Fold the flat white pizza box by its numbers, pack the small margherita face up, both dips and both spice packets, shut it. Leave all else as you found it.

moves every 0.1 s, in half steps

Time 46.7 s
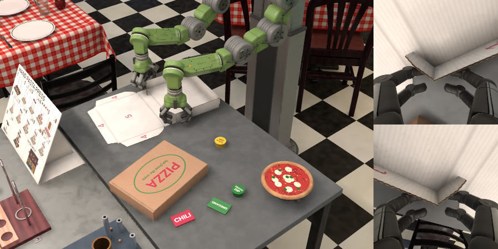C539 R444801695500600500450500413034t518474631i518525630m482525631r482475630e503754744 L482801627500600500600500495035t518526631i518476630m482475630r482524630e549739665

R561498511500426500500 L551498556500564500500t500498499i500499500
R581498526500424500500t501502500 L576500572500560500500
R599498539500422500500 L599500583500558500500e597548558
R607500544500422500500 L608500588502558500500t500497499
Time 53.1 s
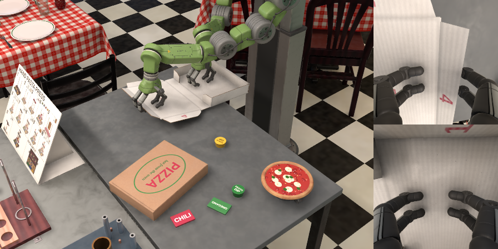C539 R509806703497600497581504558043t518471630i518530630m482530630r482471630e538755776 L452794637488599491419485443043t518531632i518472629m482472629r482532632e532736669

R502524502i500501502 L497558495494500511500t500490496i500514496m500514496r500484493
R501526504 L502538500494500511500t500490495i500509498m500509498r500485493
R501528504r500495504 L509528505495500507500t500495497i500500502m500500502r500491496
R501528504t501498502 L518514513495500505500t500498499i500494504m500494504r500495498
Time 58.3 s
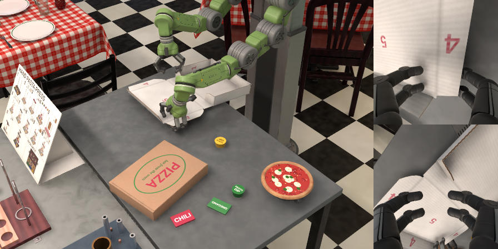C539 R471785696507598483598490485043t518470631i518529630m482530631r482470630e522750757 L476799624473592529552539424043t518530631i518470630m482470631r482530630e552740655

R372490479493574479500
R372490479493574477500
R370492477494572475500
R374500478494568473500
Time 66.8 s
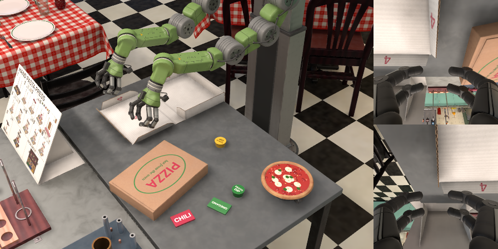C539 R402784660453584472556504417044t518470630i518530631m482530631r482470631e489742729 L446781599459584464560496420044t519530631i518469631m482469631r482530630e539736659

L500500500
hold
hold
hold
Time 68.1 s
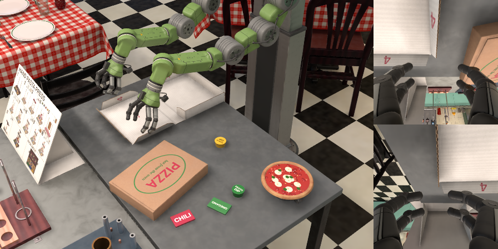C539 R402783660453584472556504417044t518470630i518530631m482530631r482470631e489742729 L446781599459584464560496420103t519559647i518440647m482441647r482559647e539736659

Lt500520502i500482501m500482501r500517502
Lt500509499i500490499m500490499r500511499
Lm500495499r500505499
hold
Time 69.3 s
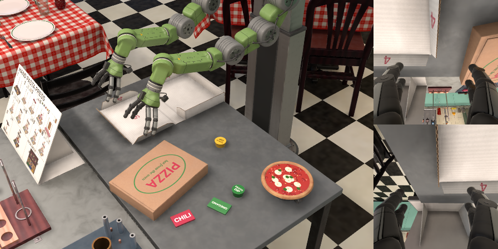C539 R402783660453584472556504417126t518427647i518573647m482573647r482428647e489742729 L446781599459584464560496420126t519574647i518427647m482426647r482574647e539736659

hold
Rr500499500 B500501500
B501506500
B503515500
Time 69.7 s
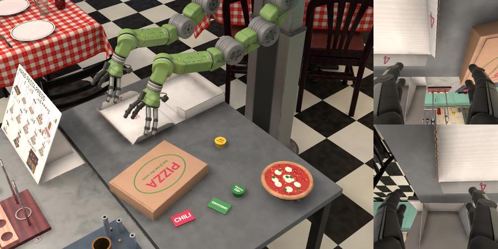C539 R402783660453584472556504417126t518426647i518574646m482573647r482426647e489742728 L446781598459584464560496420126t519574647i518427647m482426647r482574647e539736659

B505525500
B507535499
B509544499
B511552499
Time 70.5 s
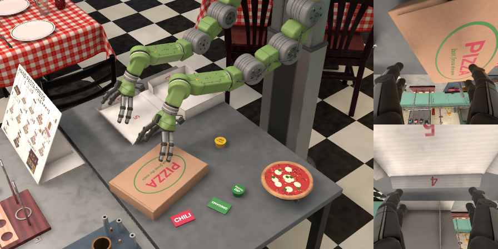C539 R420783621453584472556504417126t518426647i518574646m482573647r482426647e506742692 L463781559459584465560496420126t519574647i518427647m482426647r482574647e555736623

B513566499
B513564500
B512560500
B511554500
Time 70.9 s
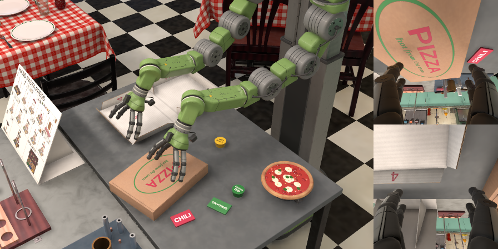C539 R431783596453584473555504417126t518426647i518574646m482573647r482426647e517742667 L474781535458584465560496420126t519574647i518427647m482426647r482574647e566736598

B510548499
B508540499
B506530500
B504520500
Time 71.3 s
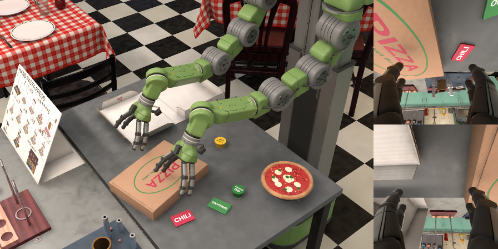C539 R438783582453584473555504417126t518426647i518574646m482573647r482426647e524742652 L481781520458584465560496420126t519574647i518427647m482426647r482574647e573736582

B502510500
hold
hold
hold
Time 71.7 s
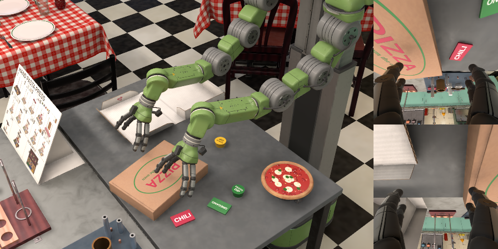C539 R438783582453584473555504417126t518426647i518574646m482573647r482426647e525742649 L481781520458584465560496420126t519574647i518427647m482426647r482574647e574736580

hold
hold
hold
hold
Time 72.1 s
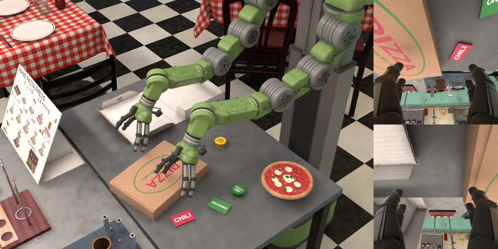C539 R438783581453584473555504417126t518426647i518574646m482573647r482426647e525742649 L481781519458584465560496420126t519574647i518427647m482426647r482574647e574736580

hold
hold
R531496496506492499500t501504500i500496500m500496500r500504500 L529498498499508494500t500496500i500504500m500504500r500496500
R563496487514482498500t501505500i500495500m500495500r500505500 L557498494496518487500t500495500i500505500m500505500r500495500
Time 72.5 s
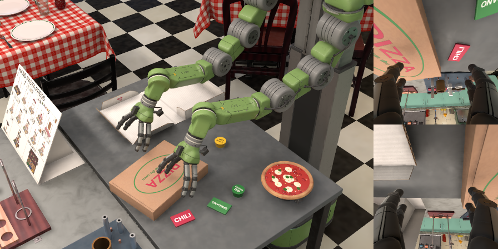C539 R441783581454585473559506419126t518428647i518572647m482571647r482428647e526743649 L484781519460585466557494418126t519572647i518429647m482428647r482571647e576736580

R594496477520472499500i500495500r500505500 L588496491495528481500t500495500m500505500
R613494474525464498500t500502500i500496501m500496501r500504501 L603496489495534477500t500493502i500510503m500510503r500490503
R621494473525462496500t500510503i500483504m500483504r500516504 L611496488496538475500t500499500i500501500m500501500r500499500
R621494473525460496500t499500500i500498500m500498500r500502500 L611498488496540473500t500495501i500509502m500510502r500490502
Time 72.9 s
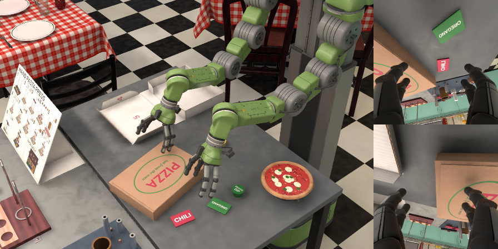C539 R464782575461589477576517438111t519435648i518562649m482561649r482438649e535746648 L506781517465589472533483407115t519566648i518435648m482435648r482565648e586742580

R619496473525460496500t500507502i500488502m500489502r500511502 L611498488496540475500t500489502i500519502m500519502r500481502
R619496473525460494500t500496498i500508497m500509497r500492497 L609498488496540475500t500502499i500496498m500496498r500504498
R619496473523460491500i500507498r500493498 L611498488498540475500m500491498
R621496473522458491500m500509498 L611496488499540476500i500486497m500486497r500514497
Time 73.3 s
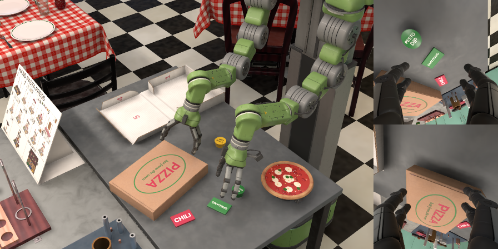C539 R486782571469594482590522462114t519434648i518564648m482564648r482436648e544746645 L525781515473593477506478403111t519565648i518438648m482438648r482562648e597744580

R621494473519458493500 L611498488501540478500
R621494473520458491500 L611498488501542478500
R619494475518458490500 L611498488501542480500
R617496475518458490500 L611498488503542480500
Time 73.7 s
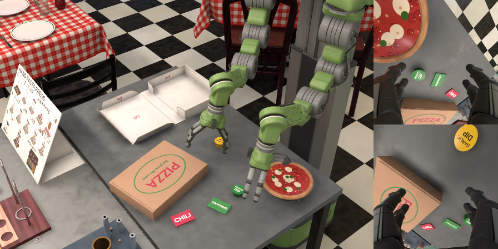C539 R514781565480597488598520498120t519432647i518568647m482568647r482432647e552744641 L551780512482597485470480407120t519568646i518432647m482432647r482568647e606745580

R619496475516458490500 L611498490503542480500
R619494475514456488500 L609496489505544480500
R619496475514456488500 L609498489505544482500
R617496475512456488500 L611496488507542483500
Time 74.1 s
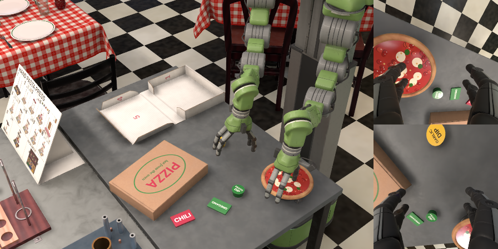C539 R539781559490599494595512530120t519432647i518568647m482568647r482432647e560740637 L574780510490599492441488420120t519568646i518432647m482432647r482568647e613745579

R617494475510458487500 L611498488507542483500
R615494476510458487500 L607498489508542485500
R594496481508466489500 L588498493508534489500
R568496488505476491500 L563498495505524491500
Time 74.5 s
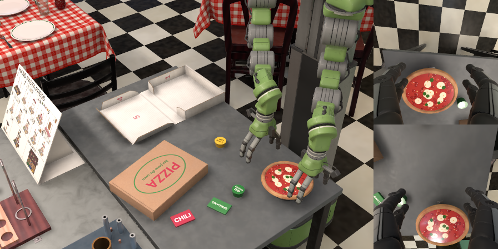C539 R561780555498600500584502555120t519432647i518568647m482568647r482432647e567735631 L595780508498600500421498439120t519568646i518432647m482432647r482568647e618743578

R535498495503486494500 L533496499503514494500
R512496500
L501498504
hold
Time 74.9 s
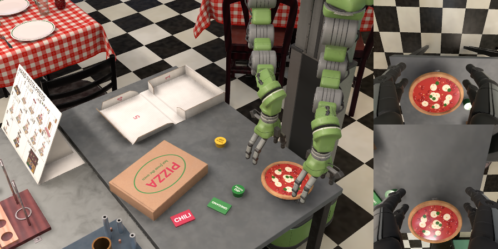C539 R564780554500600501581500558120t519432647i518568647m482568647r482432647e569733629 L597780508500600501418500442120t519568646i518432647m482432647r482568647e619743577

hold
hold
R500500502
R497500504
hold
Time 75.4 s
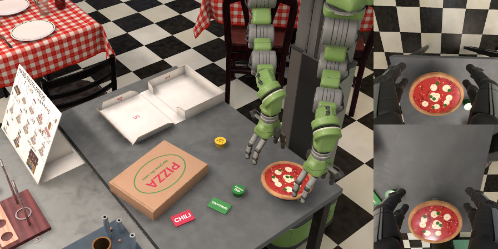C539 R564780554500600501581500558120t519432647i518568647m482568647r482432647e569733629 L597780508500600501419500442120t519568646i518432647m482432647r482568647e619743577

hold
hold
R501520494 L498520498
R504544486 L497544495
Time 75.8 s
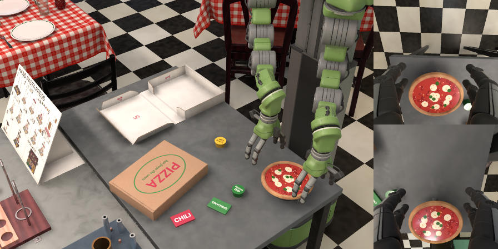C539 R564781554500600500581500558120t519432647i518568647m482568647r482432647e569734629 L597781508500600500419500442120t519568646i518432647m482432647r482568647e619744577

R506556485 L493556503
R510550485498500500500 L490550513498500500500
R512530488 L489530521
R514510488 L489510523
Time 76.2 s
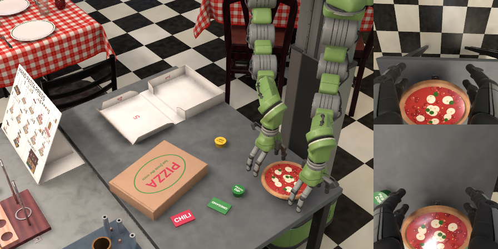C539 R566792550500600501581500558120t519432647i518568647m482568647r482432647e569736627 L595792509500600500419500442120t519568646i518432647m482432647r482568647e619751579

R512500488 L489500519
R510500489 L491500517
R509504491 L492504513
R507506493 L492506511
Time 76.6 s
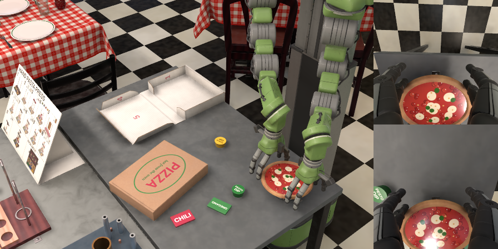C539 R568793547500600500581500558120t519432647i518568647m482569647r482432647e570735624 L593792512500600500419500442120t519568646i518432647m482432647r482568646e619751582

R505500495 L495502509
R502490498 L497492508
R502478500 L499478506
R502466502m500499500 L499470506
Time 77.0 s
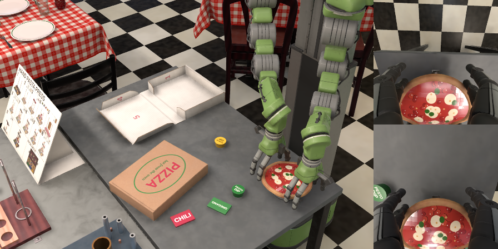C539 R568792546500600500581500558120t519432647i518568647m482569647r482432647e570734624 L593791512500600500419500442120t519568646i518432647m482432647r482568646e619751582

R502458502 L499462506
R502458500 L499462504
R502470500 L499472504m500499500
hold
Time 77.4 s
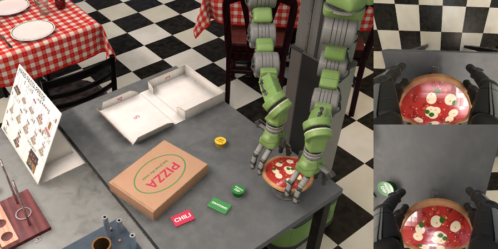C539 R568785546500600500581500558120t519432647i518568647m482569646r482432647e570732623 L593785512500600500419500442120t519568646i518432647m482432647r482569646e619747581

hold
Rr500499500
R497496506 L495498507
R480494523 L478496525r500499501
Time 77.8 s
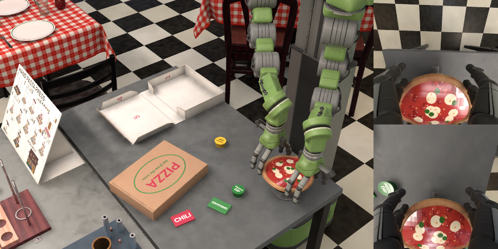C539 R568785547500600500581500559120t519432647i518568647m482569647r482431647e570732623 L593785513500600500419500442120t519568646i518432647m482431647r482569646e619746581

R459492545m500499500 L457494548
R438490568 L435494573
R423490584 L420492589m500501500
R416492591 L414492595
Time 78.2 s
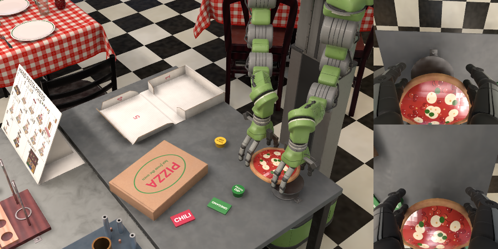C539 R558784556500600500581500559120t519432647i518568647m482569646r482431647e565738634 L583784522500600499419500442120t519568646i518432647m482431647r482569647e617746589

R416492591 L414492595502498500500
R416492589m500498501r500501500 L416494593r500498500
R416490589502498500500 L416494593
R418492593 L417494595
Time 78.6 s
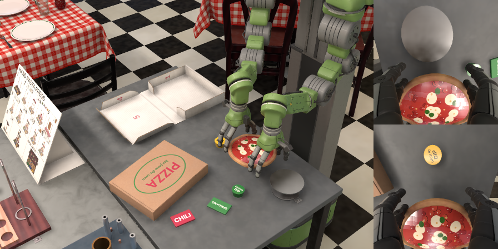C539 R538783577500600499581500559120t519432647i518568647m482569647r482431647e559742648 L563783543501600500419500441120t519568646i518432647m482432646r482569647e615743596

R423494598 L421494600
R430496603 L428496605
R436496606 L434496608
R440496608r500501500 L438498608
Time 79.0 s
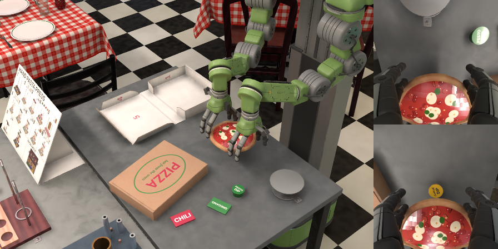C539 R524783594500600500581500559120t519432647i518568647m482568647r482431647e557743663 L549782561501600499419500441120t519568646i518432647m482431646r482568647e612741600

R440496608 L440498608
R440496606 L440498608m500501501
R440498606 L438498608r500498500
R440498606 L438498606
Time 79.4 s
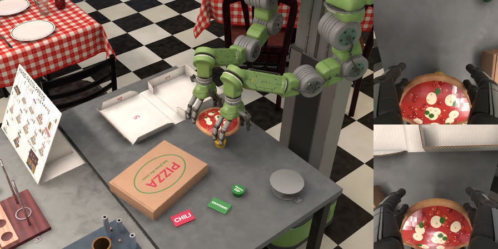C539 R510782619500600500581500559120t519432647i518568647m482568647r482432646e558743675 L534782586501600499419500441120t519568646i518432647m482432647r482568646e606739605

R440498608 L438498608
R440496608 L440496608
R442496609e498498526 L442496609
R450498610e499500524 L448498610m500501500
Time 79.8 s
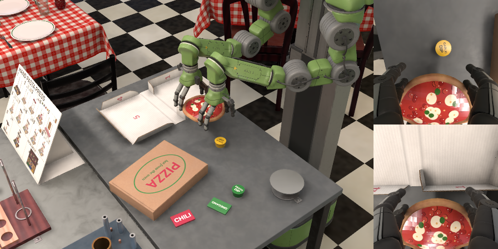C539 R497782641500600500580500559120t519432647i518568647m482568647r482432646e558742682 L521782608501600499419500441120t519568646i518432647m482432647r482568646e596736610

R455498613e499500524 L453498612r500498501
R461498616e495504521 L459498615e474490523
R465498616e493502519 L463498618
R467498616m500498500e491496519 L463498618
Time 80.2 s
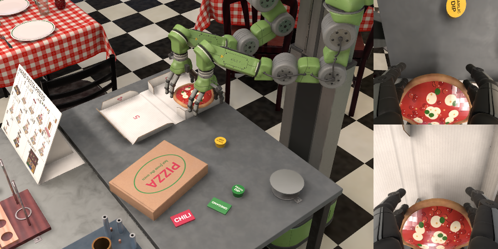C539 R487783665500600500581500559120t519432647i518568647m482568647r482432646e558743687 L512783632501600500419500441120t519568646i518432647m482432647r482569646e586733618

R465498616e485490518 L463496618m500501500r500498501
R465500616 L465500616
R468502612m500499500 L466504612
R474530595 L470530595m500500499
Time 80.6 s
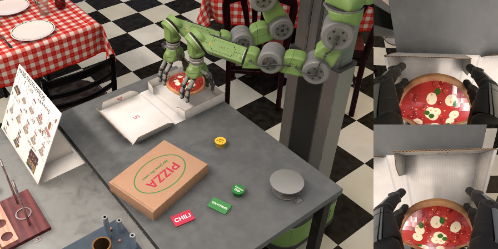C539 R479783689500600500580500559120t519432647i518568647m482568646r482432646e553741691 L504783656501600499419501441120t519568646i518432647m482432647r482569647e576727630

R482560570 L480558570
R491570537 L491570537
R498560512 L498560512
R504544499 L502544500m500501501
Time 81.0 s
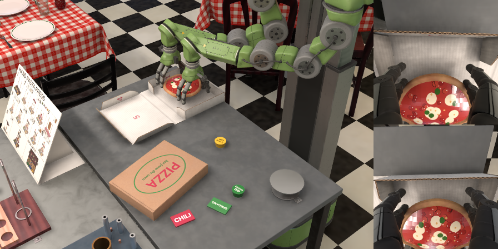C539 R475796699501600500581500559120t519432647i518568647m482568646r482432646e551747693 L500796666501600499419501441120t519568646i518432647m482431646r482568647e571730635

R507530497 L502530498
R504520499 L502516498
R502512502 L505510497
R497504506r500501501 L507502493
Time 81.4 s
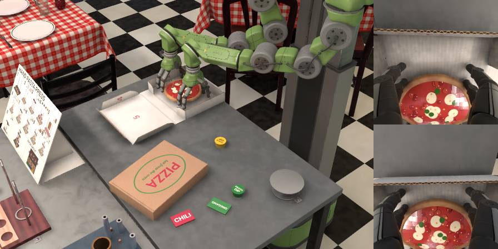C539 R476801699500600500581500559120t519432647i518568647m482569646r482431646e552750693 L501801665501600500419500441120t519568646i518432647m482431646r482568647e571732635

R497500508m500498501 L510498487m500502501
R497498508r500502501 L511496483
R497492508 L512492484
R499464506m500501500r500500499 L510466487m500500499r500500499
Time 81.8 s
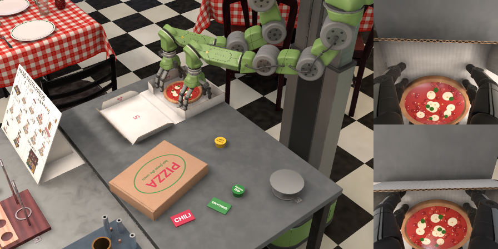C539 R474802701500600500581500559120t519432647i518568647m482567647r482432647e550749693 L502801663500600500419500441120t519568646i518432647m482432647r482567647e574734633

R502434502m500501500 L507438493m500499499r500501499
R502422500r500499500 L505424495
R502432500r500499500 L507432495m500499500
R502458500 L505456497r500501500
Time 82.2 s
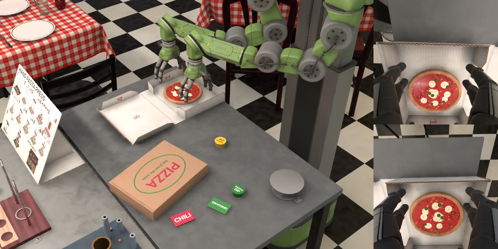C539 R474788701500600500581500559120t519432647i518568647m482568647r482431647e549743693 L503788662500600500419500441120t519568647i518432647m482432646r482568646e575729633

hold
hold
R502498498
hold
